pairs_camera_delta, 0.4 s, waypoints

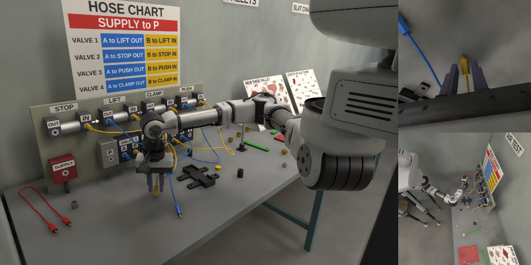R -140 181 826, -3 89 45, -100 -1 -5, 24. Base. Camera 504, 2 -93 -36

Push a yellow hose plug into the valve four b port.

position x=+11 y=-85 z=-26 rotation rx=+1.1 ry=+3.1 rz=+4.0 | base forward=+0 left=+0 turn_left=+0.0
